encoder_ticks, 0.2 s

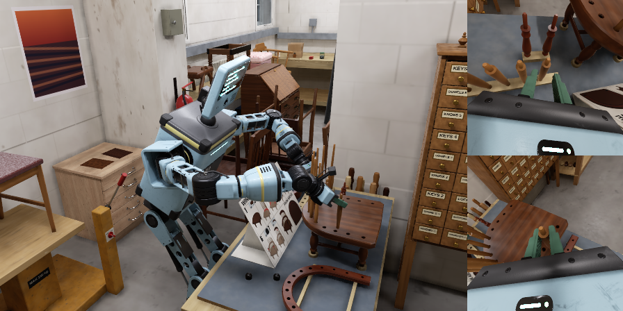R joints 125 38 -95 72 -77 39 -8, 742 -179 1076, 63 52 -58, 63 -78 -1, 16. L joints 111 66 -103 118 -141 38 57, 572 265 898, 71 -28 -65, -36 -93 0, 30. Torso joints 407. Base. Camera 890 -1379 1755, -40 83 -39, 91 42 -2
3475,2481,969,2871,1177,2488,1956,16,3309,2796,881,3388,439,2483,2693,30,407,0,0,2048

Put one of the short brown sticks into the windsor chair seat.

3444,2424,979,2793,1184,2473,1925,0,3309,2796,881,3388,439,2482,2692,30,407,0,0,2048
